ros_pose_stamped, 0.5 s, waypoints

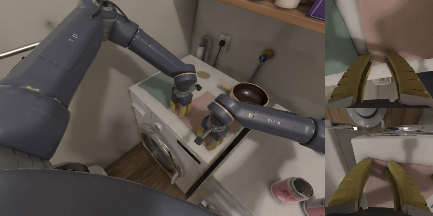R 434 -54 10, 0 0 -100, 56 83 0, 39. L 549 112 10, 0 1 -100, -57 -82 -1, 38. Head 21 52. Camera 90 27 628, 57 22 -79, 36 -93 0
right_pose: {position: {x: 0.4343, y: -0.0540, z: 0.0098}, orientation: {x: 0.295, y: 0.955, z: 0.000, w: 0.001}}
right_gripper: {position: 0.0386}
left_pose: {position: {x: 0.5490, y: 0.1118, z: 0.0104}, orientation: {x: -0.954, y: 0.298, z: 0.000, w: 0.004}}
left_gripper: {position: 0.0385}
head: {pan: 0.368, tilt: 0.907}

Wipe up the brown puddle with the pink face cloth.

right_pose: {position: {x: 0.4352, y: -0.0536, z: 0.0063}, orientation: {x: 0.295, y: 0.955, z: 0.000, w: 0.001}}
right_gripper: {position: 0.0290}
left_pose: {position: {x: 0.5491, y: 0.1113, z: 0.0036}, orientation: {x: -0.954, y: 0.298, z: 0.000, w: 0.004}}
left_gripper: {position: 0.0282}
